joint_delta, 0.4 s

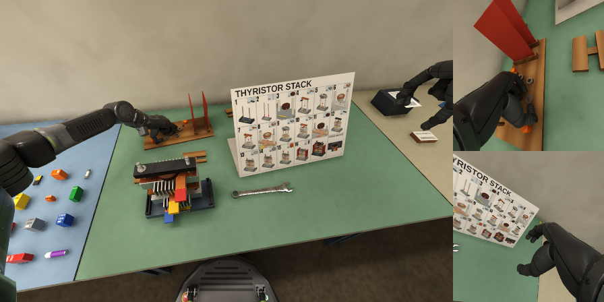R joints 109 87 -75 116 -94 84 -151, 405 -406 316, 0 0 -100, 100 0 0, 62, tips 15 8 124, 23 85 125, 6 85 126, -10 41 66, -21 39 59. L joints 78 43 -92 66 106 -39 -34, 609 252 3, 1 -1 -100, -71 71 -1, 17, tips 17 -25 106, 17 -69 107, 6 -43 74, -10 -40 66, -21 -39 60. Torso joints 261. Base. Head 0 48. Camera 103 -1 564, 62 0 -79, 0 -100 0

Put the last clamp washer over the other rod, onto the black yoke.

R500500500500500500500501t500500500r500500499l500500499 L500500499500499499501492t500495501i501505501m500500500r500500500l500500500 B500500500 E501500
